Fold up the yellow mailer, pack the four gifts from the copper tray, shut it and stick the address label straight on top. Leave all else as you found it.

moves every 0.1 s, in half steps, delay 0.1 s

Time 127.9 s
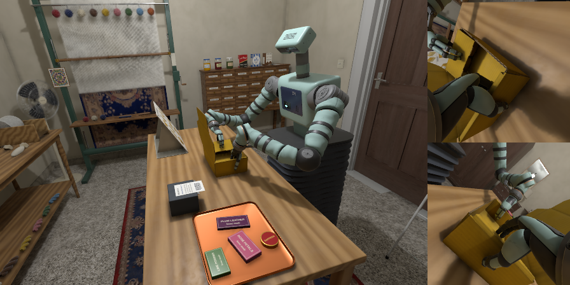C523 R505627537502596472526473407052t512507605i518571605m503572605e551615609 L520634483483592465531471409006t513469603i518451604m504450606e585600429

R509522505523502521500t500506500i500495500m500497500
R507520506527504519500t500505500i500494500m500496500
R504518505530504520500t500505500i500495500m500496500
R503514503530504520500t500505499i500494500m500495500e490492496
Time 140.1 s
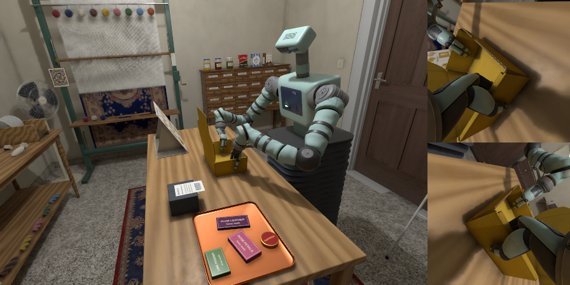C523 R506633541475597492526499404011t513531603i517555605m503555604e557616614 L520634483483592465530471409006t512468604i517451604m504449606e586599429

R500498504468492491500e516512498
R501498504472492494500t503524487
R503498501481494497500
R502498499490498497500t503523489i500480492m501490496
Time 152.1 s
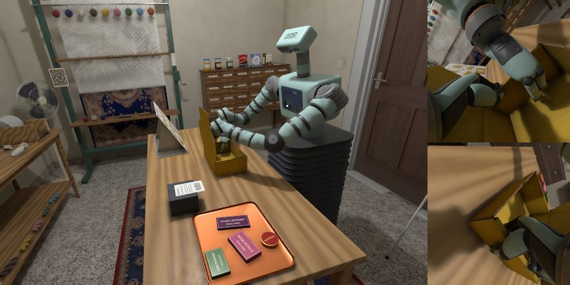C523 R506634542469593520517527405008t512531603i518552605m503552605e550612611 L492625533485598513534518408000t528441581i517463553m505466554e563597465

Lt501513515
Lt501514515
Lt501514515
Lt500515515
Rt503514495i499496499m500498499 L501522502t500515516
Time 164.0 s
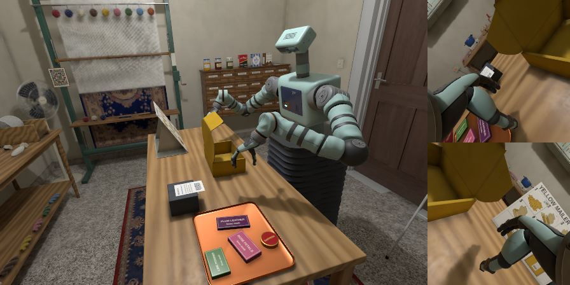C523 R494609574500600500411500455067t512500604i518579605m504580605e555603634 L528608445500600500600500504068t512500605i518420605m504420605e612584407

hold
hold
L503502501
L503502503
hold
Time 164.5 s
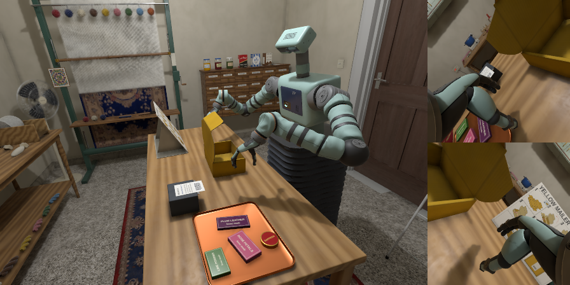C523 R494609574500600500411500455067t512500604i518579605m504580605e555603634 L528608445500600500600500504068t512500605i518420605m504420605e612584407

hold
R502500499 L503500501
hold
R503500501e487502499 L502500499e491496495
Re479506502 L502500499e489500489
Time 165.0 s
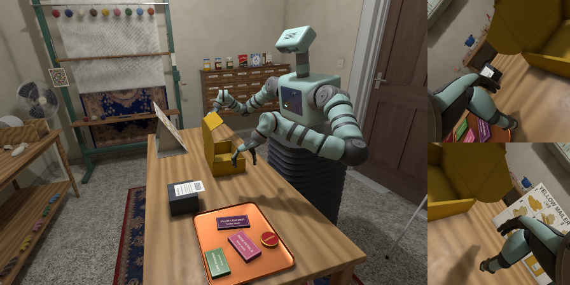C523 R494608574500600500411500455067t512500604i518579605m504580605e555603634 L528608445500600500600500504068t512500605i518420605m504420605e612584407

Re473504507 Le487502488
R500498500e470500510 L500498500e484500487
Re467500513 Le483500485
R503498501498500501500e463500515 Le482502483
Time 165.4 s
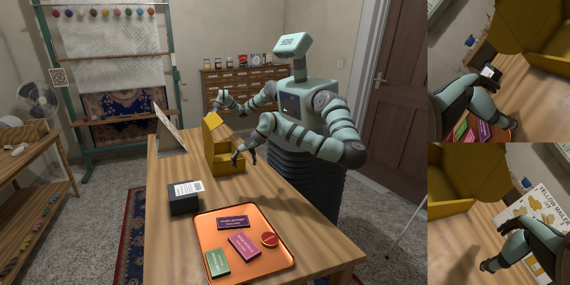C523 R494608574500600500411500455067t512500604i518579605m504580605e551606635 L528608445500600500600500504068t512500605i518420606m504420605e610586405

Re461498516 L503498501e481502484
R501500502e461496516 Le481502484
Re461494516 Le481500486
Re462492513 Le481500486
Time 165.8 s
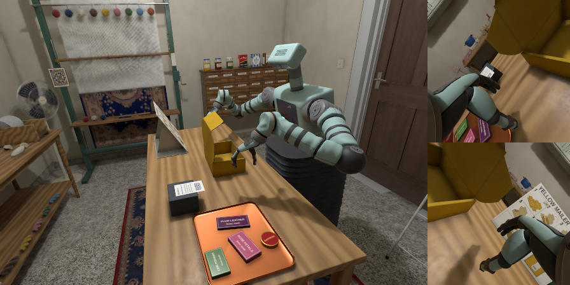C523 R494608574500600499411499455067t512500604i518579605m504580605e545608638 L528608445500600500600500504068t512500605i518420606m504420605e607588402

Re464490512 L503500501e484500487
R503502501e470490510 L503502501e485500491
Re475490508 Le486502493
R503504501e481490506 L502502499e490502496
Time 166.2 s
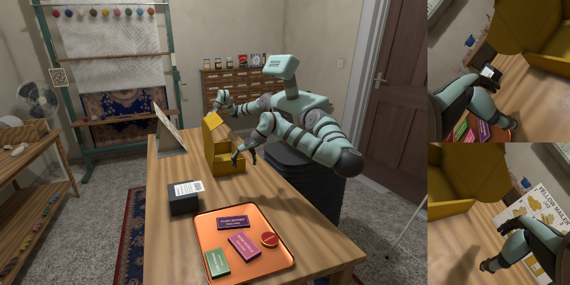C523 R494608574500600500411499455067t512500604i518579605m504580605e539608642 L528608445500600500600500504068t512500605i518420606m504420605e604589399

Re484492502 Le490500497
R501504502 L502504499
hold
hold
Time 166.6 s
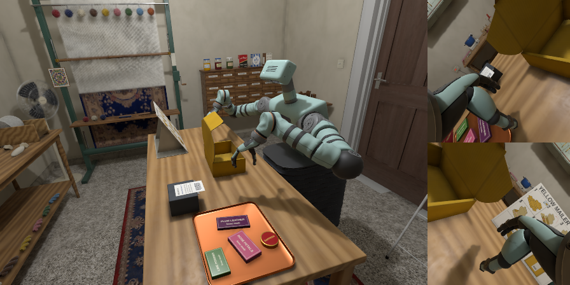C523 R494608574500600499411499455067t512500604i518579605m504580605e536608643 L528608445500600500600500504068t512500605i518420606m504420605e603590398

R502504499 L503504501
hold
hold
L498506464500494500500t500501500
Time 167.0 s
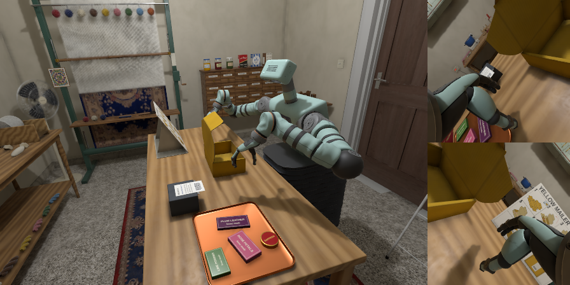C523 R494608574500600499411499455067t512500604i518579605m504580605e536608643 L528608445500600500600500504068t512500605i518420606m504420605e603590398

L493510429501486502500t500502500i500499500m500499500
L492512411499484503500e530512499
L491512402498482501500t500502500i500498500m500498500e523516499
L489512399498480501500i500499500e515514500
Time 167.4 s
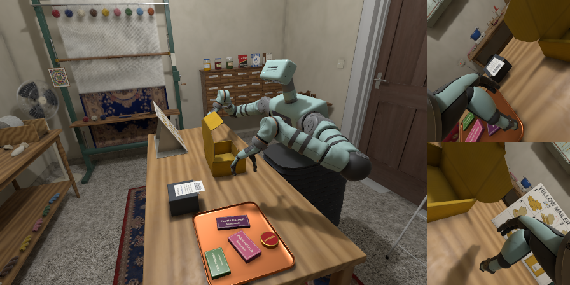C523 R494608574500600499411499455067t512500604i518579605m504580605e536608643 L526609430499600500599501514070t512502605i518419605m504419605e609591398

L487512399498480501500t500502500i500499500m500498500e509514501
L490512401498482501500i500499500e503514501
L489510399497482503500i500498500m500498500e496512501
L489512399497480503500i500499500m500499500e490510502
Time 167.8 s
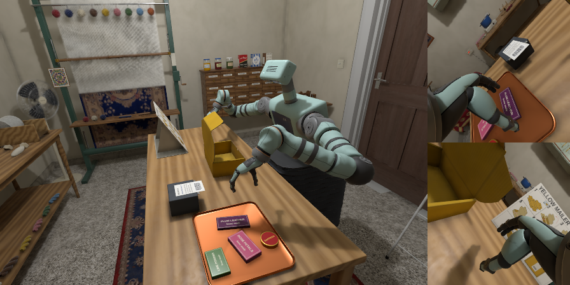C523 R494608574500600499411499455067t512500604i518579605m504580605e536608643 L522611407499600500596501528074t512504605i518417605m504417605e613596398

L489512399498480501500t500501500i500499500m500499500e484506502
L488510401498480501500m500499500e475506502
L489510403496482501500t500502500i500499500m500498500
L489512409496482501500i500499500
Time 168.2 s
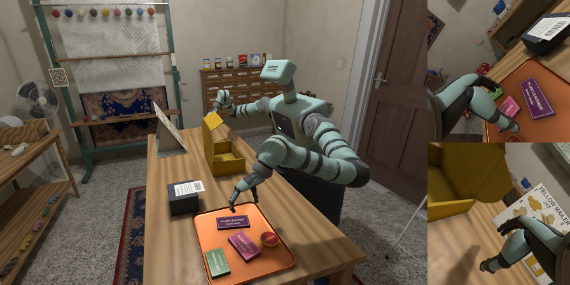C523 R494609574500600499411499455067t512500604i518579605m504580605e536608643 L519613385498600500591502541077t512505605i518416605m503416605e611599399

L491508424498484501500m500499500
L495504457
L501502487
hold
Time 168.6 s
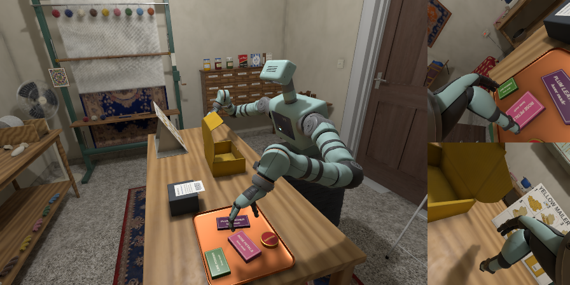C523 R494608574500600499411499455067t512500604i518579605m504580605e536608643 L517614372498600500587502549079t512507604i518415605m503415605e606599399

hold
L501502502
hold
hold
L501500502
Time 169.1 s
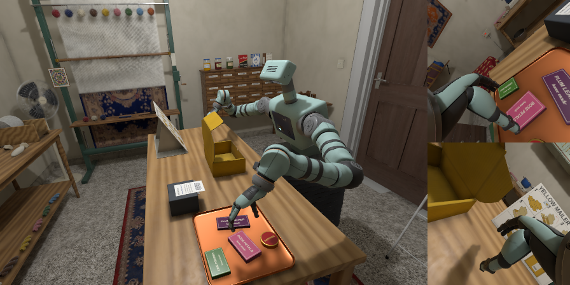C523 R494608574500600499411499455067t512500604i518579605m504580605e536608643 L517614372498600499587503549079t512507604i518415605m503415605e606600399

hold
L501502502
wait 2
L502530499
L501558497
L501572497
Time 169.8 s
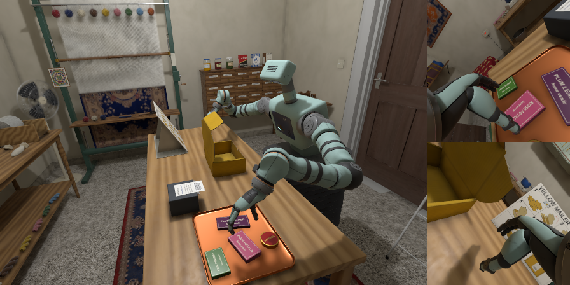C523 R494609574500600499411499455067t512500604i518579605m504580605e536608643 L517619371498600499587503549079t512507604i518415605m503415605e606601399

L500574500
L500562500
L503544501
L503536501e497520508
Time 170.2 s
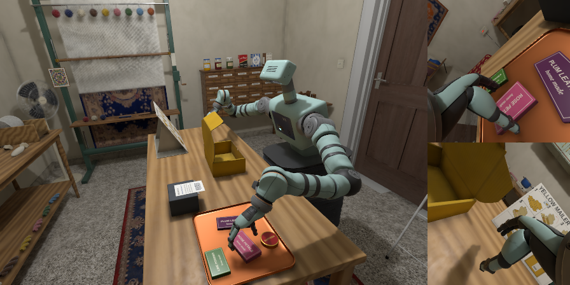C523 R494609574500600499411499455067t512500604i518579605m504580605e536608643 L516633371498600499587503549079t512507604i518415605m503415605e607608401

L503534501
L503520501
hold
L501500502
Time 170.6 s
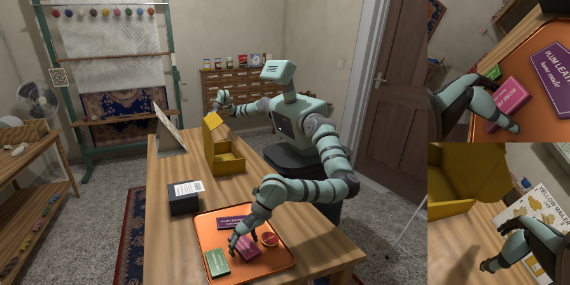C523 R494609574500600499411499455067t512500604i518579605m504580605e536608643 L516638371498600499587503549079t512507604i518415605m503415605e607612402

Lt501495500i500505500m500505500
hold
Li500504500m500505500
Lt500496500i500504500m500505500
Lt500495500i500504500m500505500
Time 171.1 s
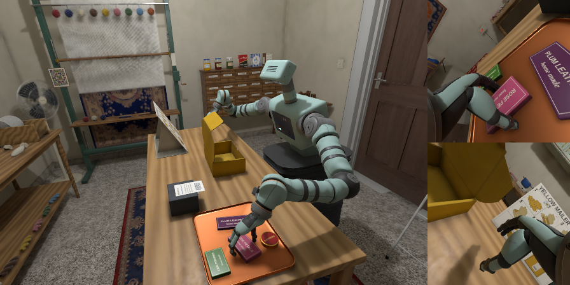C523 R494609574500600499411499455067t512500604i518579605m504580605e536608643 L516638371498600499587503549069t513502604i518420606m504420605e607612402

Lt500495500i500504500m500505500
Lt500495500i500504500m500505500
Lt500495500i500504500m500505500
Lt500495500i500504500m500505500
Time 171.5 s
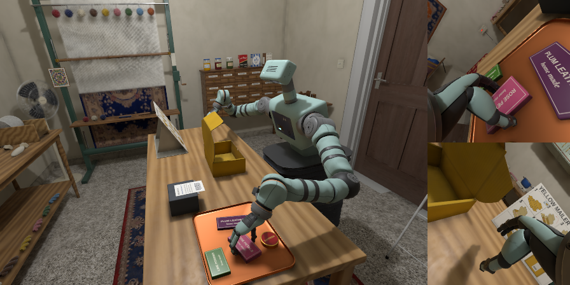C523 R494609574500600499411499455067t512500604i518579605m504580605e536608643 L516638371498600499587503549058t513497604i518425606m504426605e607612402

Lt500499500i500504500m500502500
Li500504500m500499500
Lt500496500i500501500m500501500
Lt500490500i500503500m500503500
Lt501484499i500507499m500505499
Lm500505499
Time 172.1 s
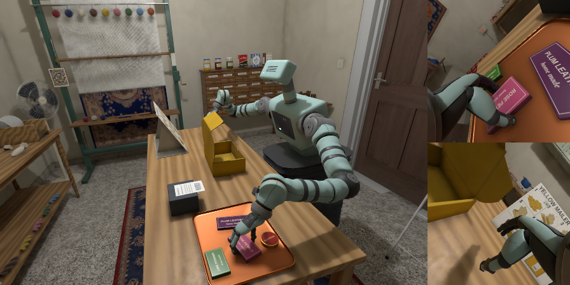C523 R494609574500600499411499455067t512500604i518579605m504580605e536608643 L516638371498600499587503549054t513495604i518428605m504428605e607612402

Lt501485499i500509499m500507499
hold
Li500509500
Lt500485499
L491494499498502501500
L473480496498504501500
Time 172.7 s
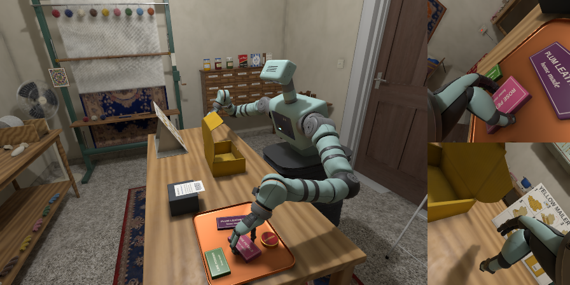C523 R494609574500600499411499455067t512500604i518579605m504580605e536608643 L516638371498600499587503549053t513494604i518429605m504429605e607612402

L466462496500506500500
L476444503501506502500
L498428516501506502500
L519416531500506500500
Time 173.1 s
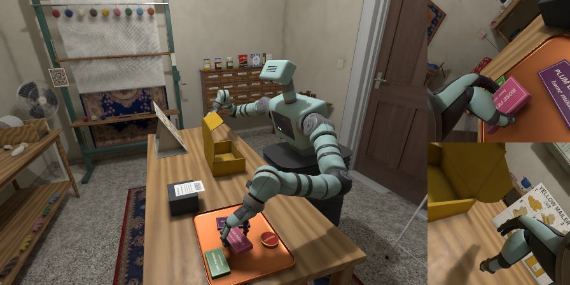C523 R493609574500600499411500455067t512500604i518579605m504580605e536608643 L510628371497600499589503545053t513494604i518429605m504429605e600608402

L534426551498506501500
L539450575500506500500
L535472592502506499500
L530484600502508499500e528482495
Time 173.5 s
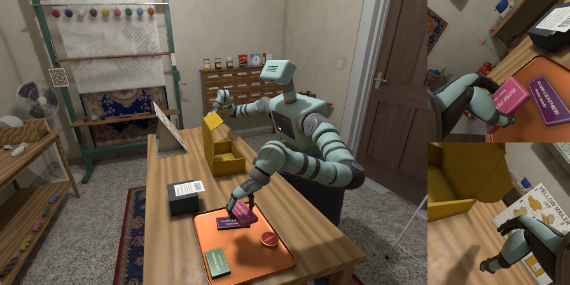C523 R494608574500600499411499455067t512500604i518579605m504580605e536608643 L517614384497600498591504541053t513494604i518429605m504429605e607601399

L527492604502508499500e518484497
L523496605502506499500e509476496
L520496608502506499500e500470496
L516496608502506499500e488468496
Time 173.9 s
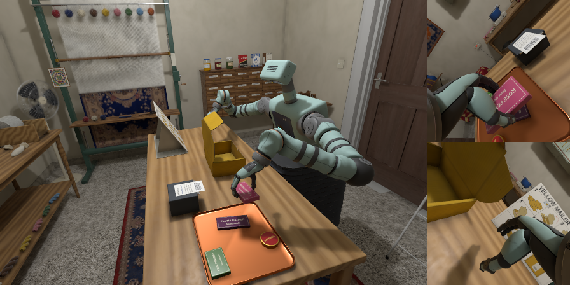C523 R494609574500600499411500455067t512500604i518579605m504580605e536608643 L522612406497600498593504536053t513494604i518429605m504429605e613597398

L511496608e475468497
L509498608502504499500e462472498
L507500609502506499500e449476501
L503498609503506501500e433488505
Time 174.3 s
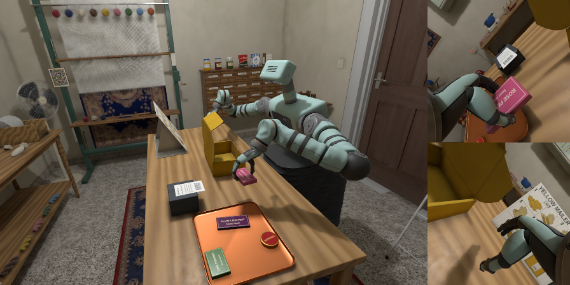C523 R494609574500600499411500455067t512500604i518579605m504580605e536608643 L524611430497600498594503533053t513494604i518429605m504429605e609591398

L499498608503506501500e414492516
L494498608502506499500e401494521
L487496607502508499500e394494530
L483498606502508499500e390490542
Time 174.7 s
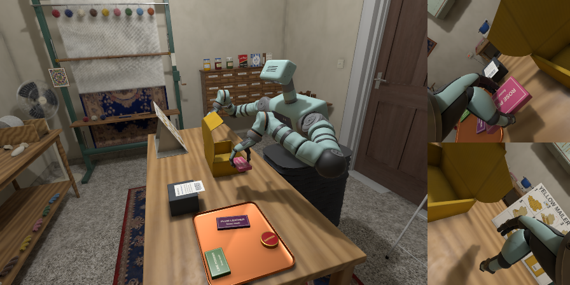C523 R494609574500600500411500455067t512500604i518579605m504580605e536608643 L524610454497600499596503529052t513494604i518429605m504429605e592589401

L480496605501506502500e391482551
L478496606501506502500e395480560
L477498604502508499500e403478569
L477496604502508499500e413476574
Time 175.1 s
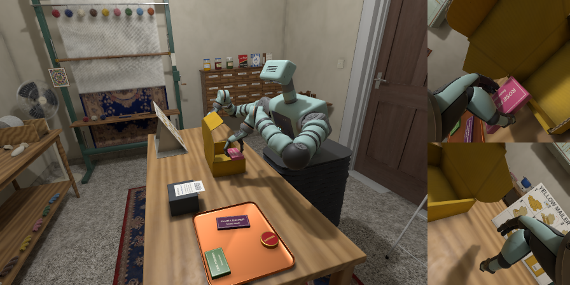C523 R494609574500600499411500455067t512500604i518579605m504580605e536608643 L519609477497600499597503524052t513494604i518429605m504429605e568587412

L478498600e421478577
L475504594501502502500e432484577
L470514586t502485499e444500574
L465524574
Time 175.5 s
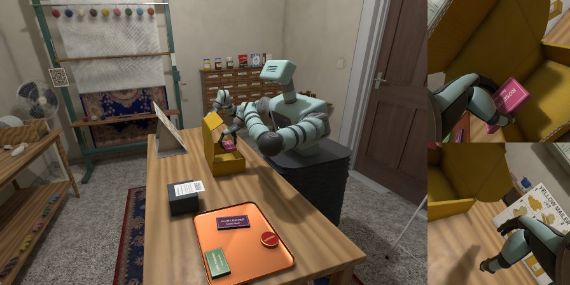C523 R494609574500600499411499455067t512500604i518579605m504580605e536608643 L513609499497600498598503521052t513494604i518429605m504429605e550582430

L466544555
L473564528
L482578509e503578512
L489586500
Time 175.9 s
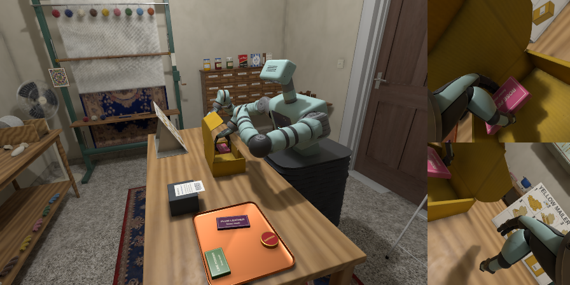C523 R494609574500600499411499455067t512500604i518579605m504580605e536608643 L506620509497600498598503521052t514494604i518429605m504429605e543589442

L494576496
L499558496
L502544499
L504538499t499485499
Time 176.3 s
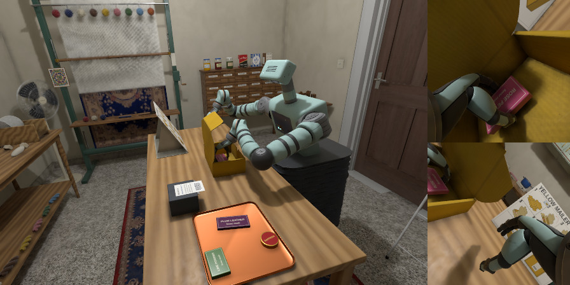C523 R494609574500600499411499455067t512500604i518579605m504580605e536608643 L505635509497600499598503521052t514494604i518429605m504429605e546604443

L503528497
hold
hold
hold
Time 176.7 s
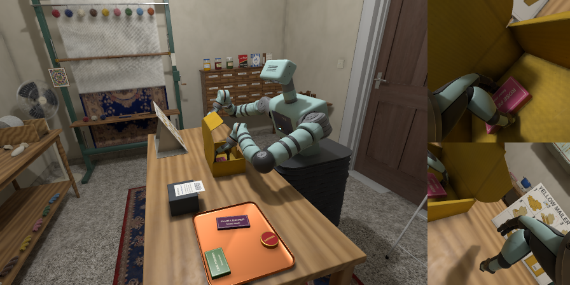C523 R494609574500600499411499455067t512500604i518579605m504580605e536608643 L505639509497600499598503521052t513494604i518429605m504429605e547608442

hold
L502502499
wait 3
L502502499500500500500
hold
